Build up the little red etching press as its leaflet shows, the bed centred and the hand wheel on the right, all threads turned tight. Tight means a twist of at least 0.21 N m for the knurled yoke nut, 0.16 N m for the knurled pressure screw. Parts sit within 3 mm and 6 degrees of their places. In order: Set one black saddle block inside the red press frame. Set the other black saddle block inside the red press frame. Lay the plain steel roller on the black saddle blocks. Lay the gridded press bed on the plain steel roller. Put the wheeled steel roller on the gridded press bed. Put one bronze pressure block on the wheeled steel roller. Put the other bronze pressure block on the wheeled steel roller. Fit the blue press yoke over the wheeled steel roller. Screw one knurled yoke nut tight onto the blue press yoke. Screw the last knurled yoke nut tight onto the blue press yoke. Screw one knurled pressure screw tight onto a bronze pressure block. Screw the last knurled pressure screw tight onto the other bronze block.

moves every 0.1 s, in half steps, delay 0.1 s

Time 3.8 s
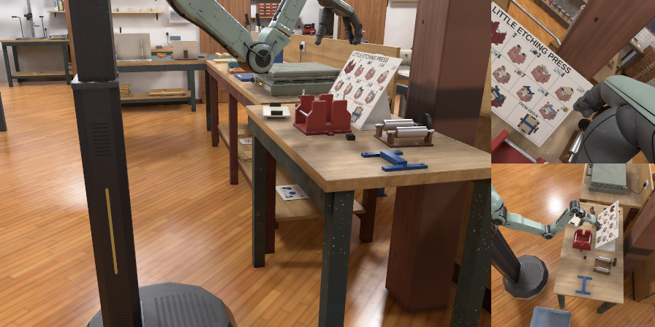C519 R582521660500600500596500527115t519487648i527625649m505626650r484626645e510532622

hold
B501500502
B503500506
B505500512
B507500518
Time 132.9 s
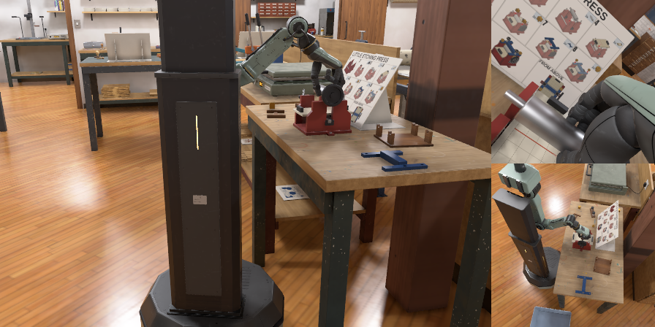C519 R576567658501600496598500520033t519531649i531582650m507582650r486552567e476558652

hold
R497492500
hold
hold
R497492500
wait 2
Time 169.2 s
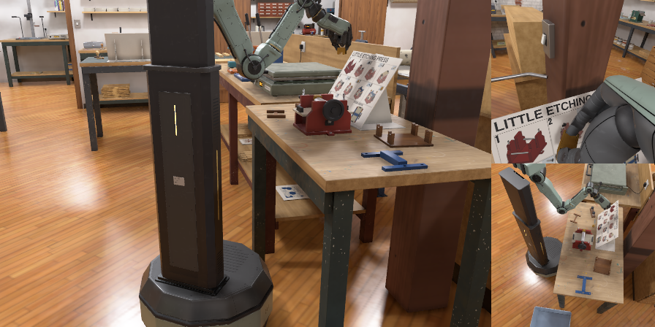C519 R602533729525586544588498452009t520535648i521572650m509554576r486552567e503550701

R464524398498474501500
R467524404498474501500
R470524404501474502500
R471524403501476502500
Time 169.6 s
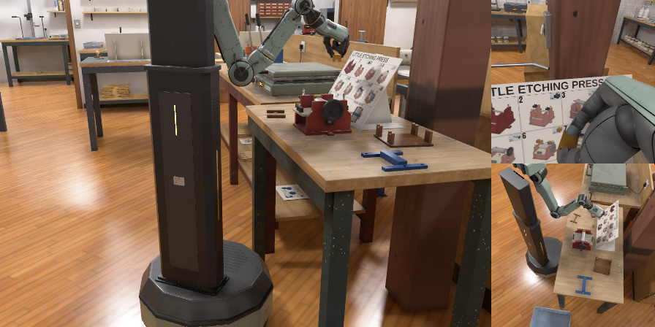C519 R594538707516587548596499471009t520535648i521572650m509554576r486552567e496554689

R473524402498476501500
R474526400498476501500
R476526396500476500500
R476528391500476500500
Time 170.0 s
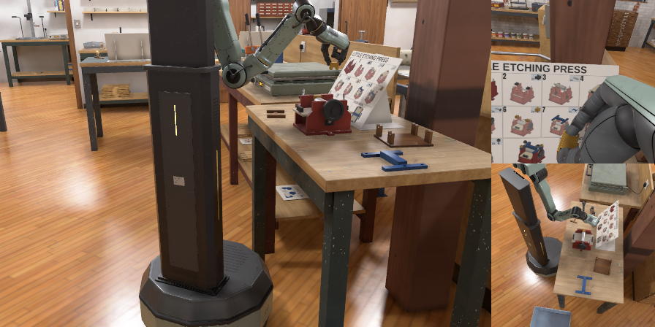C519 R588544685507587550599498490009t520535648i521572650m509554576r486552567e493554680

R475530386498476501500
R474534385498478501500
R475538389500480500500
R477548398498480501500
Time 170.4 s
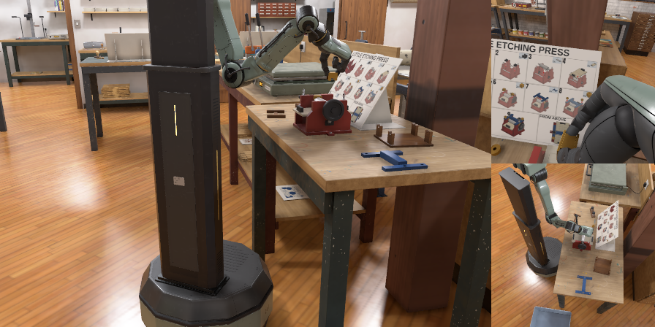C519 R581552660498586550600498507009t520535648i521572650m509554576r486552567e495551669

R482552418498484501500
R489550451497490500500
R494542481
R497522497
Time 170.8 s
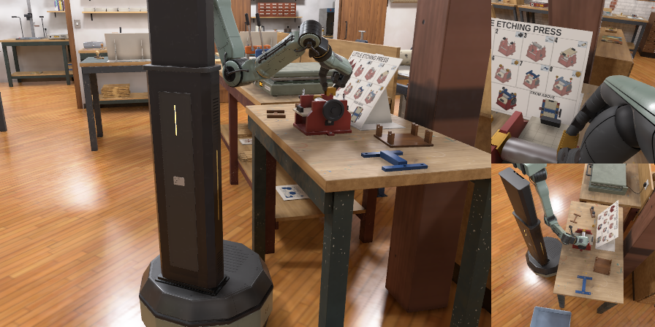C519 R578563648494587550599498516009t520535648i521572650m509554576r486552567e495550664

R498504501498500501500
hold
hold
hold
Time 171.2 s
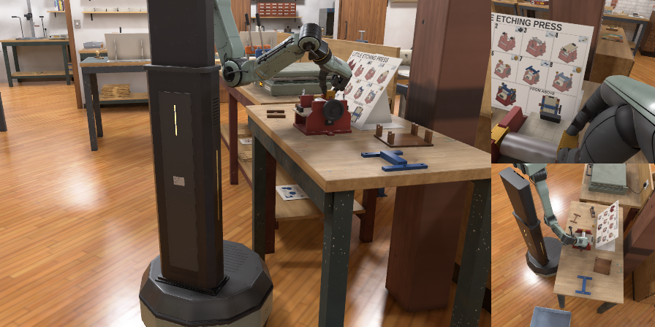C519 R578563648493587549599499516009t520535648i521572650m509554576r486552567e495550664

R501500502
R503502503
R503506503
R501508502
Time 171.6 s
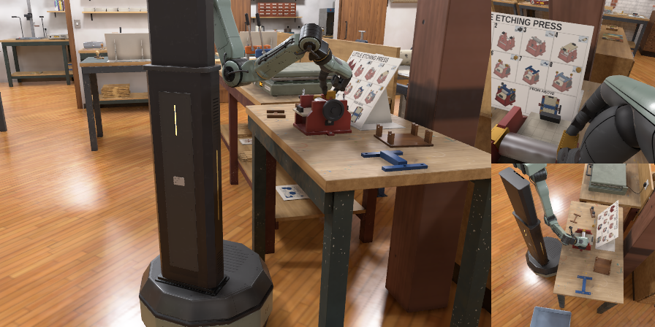C519 R579564648493587549599499516009t520535648i521572650m509554576r486552567e495550664

R499508498
R499508498
R497508500
R498508501
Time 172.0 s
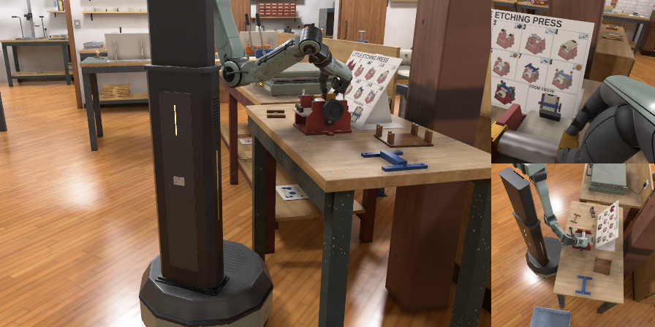C519 R579566648493587549599499516009t520535648i521572650m509554576r486552567e494550665

R500508500
R502508499
R500508500
R500506500
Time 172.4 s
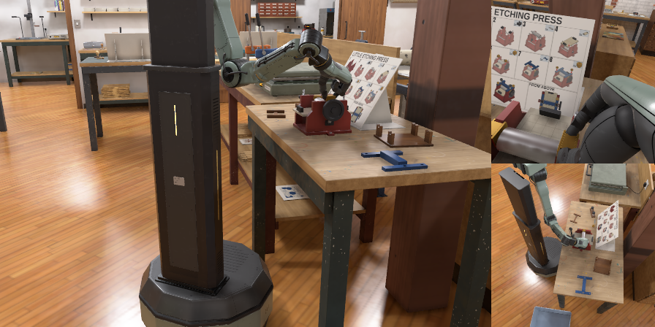C519 R579568648493587549599499516009t520535648i521572650m509554576r486552567e494551665

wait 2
Rt501513497i502488496
Rt501505499i501495499
Rt500499500i500501500
hold
